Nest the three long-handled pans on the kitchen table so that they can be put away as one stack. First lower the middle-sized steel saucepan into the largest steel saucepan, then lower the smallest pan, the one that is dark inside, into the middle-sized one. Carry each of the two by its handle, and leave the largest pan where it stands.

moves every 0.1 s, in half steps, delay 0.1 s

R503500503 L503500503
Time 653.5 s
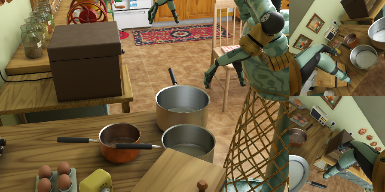C531 R517585537500600500400500507080t513490603i518589604m503590605e586556566 L556603442500600500600500493080t513510603i518411604m503411605e584552491

Lt506497501i500497499m500499500
Lt531478501i501492497m500492499
R506502502 Lt549452489i503479488m500481496
Lt544430472i504473481m500470487
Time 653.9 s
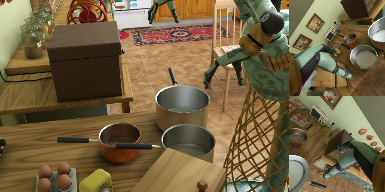C531 R517585537501600500400501507080t513490603i518589604m503590605e586556566 L556603442500600500600500493078t540494605i519404601m503403605e584552491

Lt512423460i504476481m500470483
Lt489442466i502485486m500483488
Lt485468480i501496496m500490491
Lt494490492i500501501m500497497
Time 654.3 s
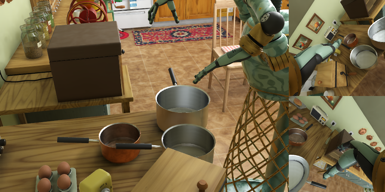C531 R517585537501600500400501507080t513490603i518589604m503590605e586556566 L556603442500600500600500493028t554418565i522380583m503375589e584552491

Lt497497499i499518511m500507505
Lt500501502i498537511m501530513
Lt501503503i498545503m501547509
Lt499502503i498535495m501545499
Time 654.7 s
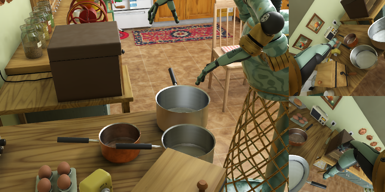C531 R517585537501600500400501507080t513490603i518589604m503590605e586556566 L556603442500600500600500493000t552417565i520415595m504400600e584552491

Lt500502502m500528494
Lt501502501m500512495
Li500502499m500504498
Lt502501500m500502499
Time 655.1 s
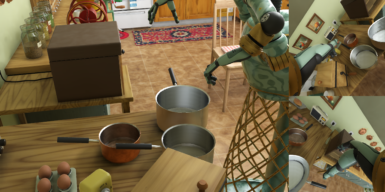C531 R517585537501600500400501507080t513490603i518589604m503590605e586556566 L556603442500600500600500493000t553419567i519432589m504428594e584552491

L499500502500498500500i500500499
R505498504 L497504501502496501500
R507496505 L492512503504490502500
R508494506 L485518505506484502500
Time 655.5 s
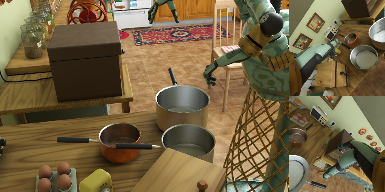C531 R517585537500600500400500507080t513490603i518589604m503590605e586556566 L554605442500600502600500497000t554420567i519432588m504429593e583553491

R510492508 L476524505509478504500
R511490511 L469532506512472503500
R512490512 L465536505514468504500
R512488512 L463538506513466505500
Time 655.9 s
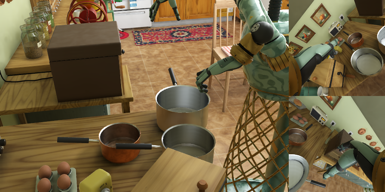C531 R519583539500600500400501507080t513490603i518589604m503590605e588555568 L547611443497599510598501517000t554420567i519432588m504429593e578556492

R513488510 L463538506513466505500
R515488511 L465538507514468504500
R515488511 L465538507514466504500
R512488512 L465538507513466505500
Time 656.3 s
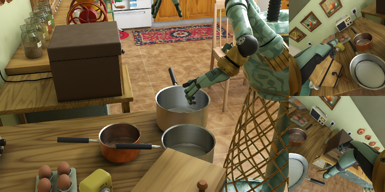C531 R521580540500600500400500507080t513490603i518589604m503590605e590553569 L538620445490598519591501542000t554419567i519432588m504429593e572562495

R512488512 L465538507513466505500
R512488512 L463538506514466504500
R513488510 L462538508514468504500
R513488510 L464538509513468505500
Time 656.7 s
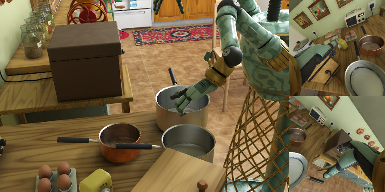C531 R523577542500600500400500507080t513490603i518589604m503590605e591552570 L529629446482595526577497564000t554419567i519432588m504429593e567567497

R513488510 L465538507513466505500
R512488512 L465538507514466504500e487520501
R512488512 L465538507514466504500e493508491
R515488511 L465538507513466505500e494502482
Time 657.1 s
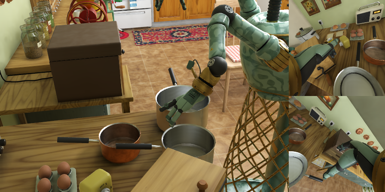C531 R525574544500600500400500507080t513490603i518589604m503590605e592552571 L520637447472591530558491581000t554419567i519432588m504429593e564571498

R513488510 L465538507513466505500e492502477
R513488510 L465538507514466504500e492504473
R511490509 L464538509514468504500e491506466
R510492508 L464540509513468505500e491506455
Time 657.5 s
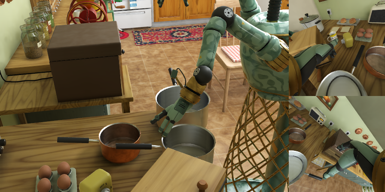C531 R527572546500600500400501507080t513490603i518589604m503590605e594551572 L511646449462587531536483592000t554419567i519432588m504429593e563571492

R508494508 L466542508514466504500e494504432
L466540509514466504500e503506401
R506500502 L464534509511468505500e498522406
R506500502 L466532508511468505500e489540439
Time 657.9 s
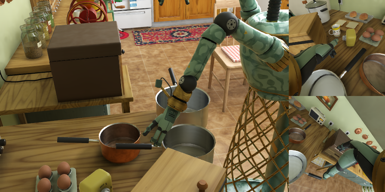C531 R528570546500600500400500507080t513490603i518589604m503590605e594551572 L501655450451582528510473596000t554419567i519432588m504429593e563573475

L473532508512472503500
L479528509510476502500
L486520507507482503500
L493512506504490502500
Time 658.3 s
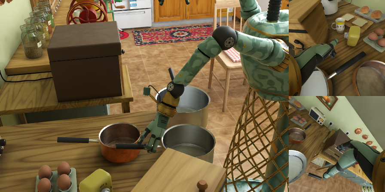C531 R527570547501600500400501507080t513490603i518589604m503590605e594551573 L496661451445580525495467594000t554419567i519432588m504429593e560581471

L498506504502496501500
hold
hold
hold
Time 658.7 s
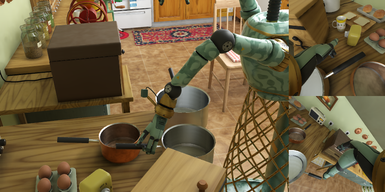C531 R528570546501600500400501507080t513490603i518589604m503590605e594551572 L495661451445579525494466594000t554419567i519432588m504429593e559582470

hold
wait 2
R507502505 L507498505
R508502506 L508498506
hold
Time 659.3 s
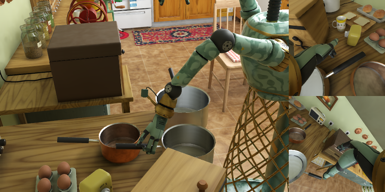C531 R528571547501600500400501507080t513490603i518589604m503590605e595550573 L496661452445580525494466594000t554419567i519432588m504429593e559581471

hold
hold
L502508505
L500520511499498502500
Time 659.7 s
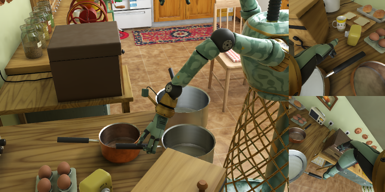C531 R528571547501600500400501507080t513490603i518589604m503590605e595550573 L496662452445580525494466594000t554419567i519432588m504429593e559582471

L497534516
L493542521
L494544524
L496540524
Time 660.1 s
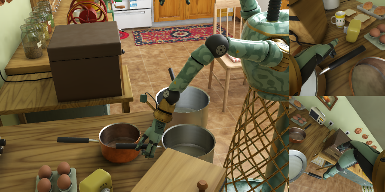C531 R528571547501600500400501507080t513490603i518589604m503590605e595550573 L493671456444579524493466594000t554419567i519432588m504429593e555589476

L496530524
L499518523
L503504525
L503496523i500510495m500510495
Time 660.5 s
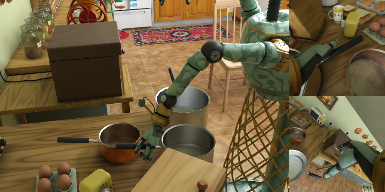C531 R528571547501600500400501507080t513490603i518589604m503590605e595550573 L492675460444579524493466594000t554419567i519432588m504429593e554594480

L503494519i500520483m500523481
L503496512i500519482m500522480e500504506
Li499513486m500512488e499506508
Li499501498m500502498
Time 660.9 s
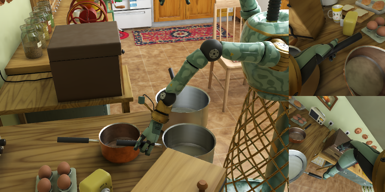C531 R528571547501600500400501507080t513490603i518589604m503590605e595550573 L492675463444579524493466594000t554419566i520452573m504452575e554593482

Li499502497m500502497
Li500502496
L506498500m500503495
L504500500501498498500i500503495m500502495
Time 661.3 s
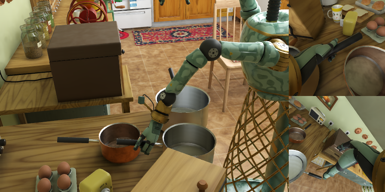C531 R528571547501600500400501507080t513490603i518589604m503590605e595550573 L492675463444579524493466594000t554419566i519454571m504453572e554593482

L505502498m500502496
L503502497501498498500i500502496m500502496
L503502497499498497500i500502496m500502496
L506502496i500502496m500501496
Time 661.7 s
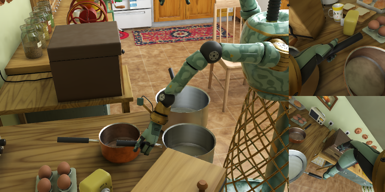C531 R528571547501600500400501507080t513490603i518589604m503590605e595550573 L491676462445580524491466594000t555419566i519457570m504455567e554595480

L506504496502498496500i500502496m500501496
L503502497m500501496
L505502498501500498500i500502496
L505502498499500497500m500501497
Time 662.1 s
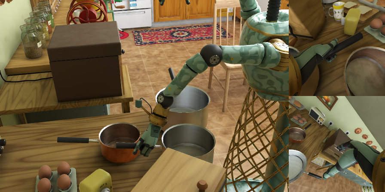C531 R528571547501600500400501507080t513490603i518589604m503590605e595550573 L491677460446581524489465593000t555419566i519459568m504457564e554597478

hold
L506500500
Li500501498
Lm500500498
hold
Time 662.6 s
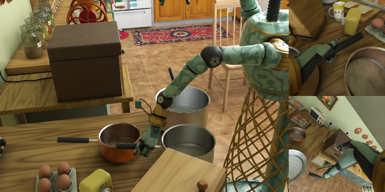C531 R528571547501600500400501507080t513490603i518589604m503590605e595550573 L491678460447581523489466593000t555419566i518460567m504458563e554598478

hold
hold
Lm500500499
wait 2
L507494503498500499500
L512488503496500500500
L515478506489500500500
L518470508483500499500
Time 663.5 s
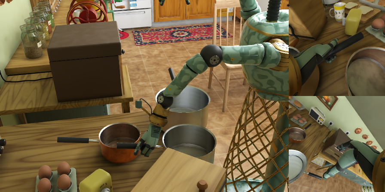C531 R528571547501600500400501507080t513490603i518589604m503590605e595550573 L492676460447582521488469594000t555419566i518460567m504458564e554595481

L524462510479500498500i500500499
L526460511474500495500m500500499e506480557
L525458513471502492500m500500499
L521458517471502486500
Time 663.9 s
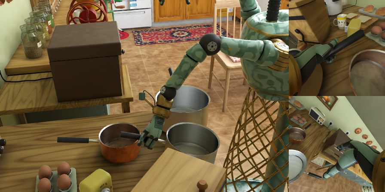C531 R528570547501600500400501507080t513490603i518589604m503590605e595550573 L496669461448585506488485598000t554418566i518461567m504459565e555589493

L516454518475502483500i500500498m500500499
L510450517477504484500
L506446516485504485500i500500498m500500498
L505446515490504487500i500500498m500500498
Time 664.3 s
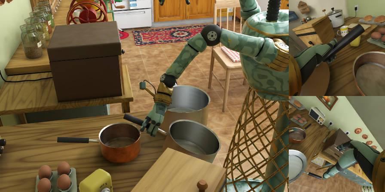C531 R528571547501600500400501507080t513490603i518589604m503590605e595550573 L498659464456589491489504599000t552416564i518462568m504459567e558584498

L506456511494504489500
L506470507497504492500i500500497
L505484504i500500495m500499493
hold
